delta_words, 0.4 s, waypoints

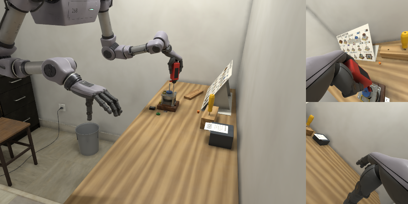R -162 371 706, 31 93 -18, 93 -34 -17, 96, tips 15 -12 123, 26 105 124, 5 106 125, -16 106 122, -40 102 103. L 147 397 1341, -1 100 -3, -89 -2 -45, 35, tips 12 -20 124, 22 -69 125, 5 -70 125, -12 -43 56, -28 -40 51. Base. Camera 658, 1 41 91, 100 -3 0

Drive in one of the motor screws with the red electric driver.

R right 0 tipaway 0 L left 1 up 8 tipaway 0 close 15t512440465i497531486m500530485r500501500l500500500 B500500500
